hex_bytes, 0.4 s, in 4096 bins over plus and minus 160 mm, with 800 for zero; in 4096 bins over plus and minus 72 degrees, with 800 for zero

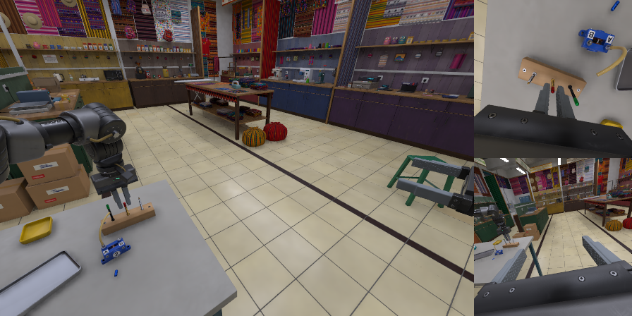R 375 212 343, -64 7 77, 77 -5 64, 110. L -375 418 490, 0 100 0, -73 0 -69, 14. Base. Camera 500, 0 46 89, 100 0 0

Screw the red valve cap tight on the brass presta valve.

800800800800800800000800800800800801A4CFFC800800800
